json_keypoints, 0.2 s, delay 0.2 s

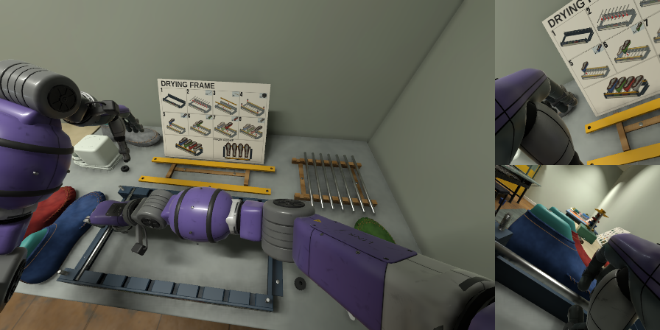R 398 348 53, 12 46 -88, 20 86 47, 10, tips 17 30 106, 18 65 107, 6 44 73, -10 40 65. L 552 250 229, 0 0 -100, -100 0 0, 96, tips 15 12 123, 21 -106 124, 4 -106 125, -12 -107 122. Base. Head -7 49. Camera 147 -10 552, 66 -9 -75, -13 -99 0
{"right": {"points": [383.6, 293.7, 159.3, 395.1, 335.5, 46.4, 401.2, 361.2, 60.5], "thumb": [17.4, 29.5, 106.1], "index": [17.9, 65.1, 107.5], "middle": [6.3, 43.8, 73.2], "ring": [-9.8, 40.3, 65.1]}, "left": {"points": [551.6, 249.9, 349.5, 493.9, 249.8, 229.4, 609.9, 249.8, 229.6], "thumb": [15.1, 12.0, 123.1], "index": [21.1, -105.7, 124.2], "middle": [4.0, -106.2, 125.3], "ring": [-12.5, -106.9, 121.5]}, "base": [0.0, 0.0, 0.000], "head": [-0.130, 0.848]}

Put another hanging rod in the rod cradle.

{"right": {"points": [383.2, 293.9, 178.7, 394.7, 335.7, 65.8, 400.7, 361.4, 79.9], "thumb": [17.2, 29.5, 106.1], "index": [17.9, 65.6, 107.4], "middle": [6.3, 43.9, 73.6], "ring": [-9.8, 40.3, 65.9]}, "left": {"points": [551.6, 249.9, 349.4, 493.9, 249.8, 229.3, 609.9, 249.8, 229.5]}, "base": [-0.1, 0.2, 0.000]}
